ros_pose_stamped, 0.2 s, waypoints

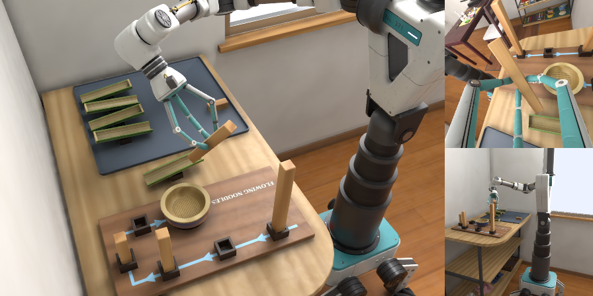R 489 -98 962, -38 62 -69, 76 -22 -62, 28, tips 0 -20 198, 22 12 200, -15 7 197. Base. Camera 774 626 1726, -28 -64 -71, -92 40 0
pose: {position: {x: 0.4894, y: -0.0975, z: 0.9624}, orientation: {x: -0.781, y: -0.484, z: 0.000, w: 0.394}}
gripper: {position: 0.0281}
thumb: {thumb_x: 0.0000, thumb_y: -0.0196, thumb_z: 0.1981}
index: {index_x: 0.0221, index_y: 0.0116, index_z: 0.1995}
middle: {middle_x: -0.0153, middle_y: 0.0069, middle_z: 0.1974}
base: {forward: 0.0000, left: 0.0000, turn_left: 0.000}

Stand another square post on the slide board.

pose: {position: {x: 0.5009, y: -0.0463, z: 0.9709}, orientation: {x: -0.787, y: -0.400, z: -0.038, w: 0.468}}
gripper: {position: 0.0134}
thumb: {thumb_x: 0.0000, thumb_y: -0.0169, thumb_z: 0.1969}
index: {index_x: 0.0101, index_y: 0.0056, index_z: 0.1965}
middle: {middle_x: -0.0103, middle_y: 0.0059, middle_z: 0.1964}
base: {forward: -0.0001, left: 0.0001, turn_left: 0.000}
